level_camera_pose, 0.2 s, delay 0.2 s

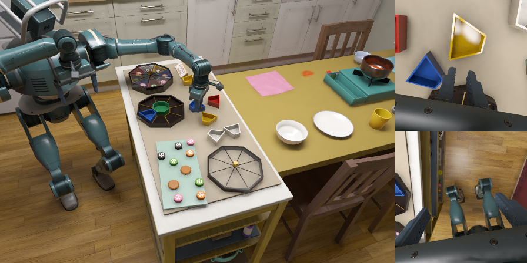R -393 683 872, 0 100 0, -78 0 -62, 110. L 48 860 1036, -1 100 1, -40 0 -92, 20. Base. Camera 937, 4 70 72, 100 -5 0
R402671468500600500422500438110 L512715509499600501460500408020 B500500500

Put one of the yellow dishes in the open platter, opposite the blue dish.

L525717511500600500466500406020
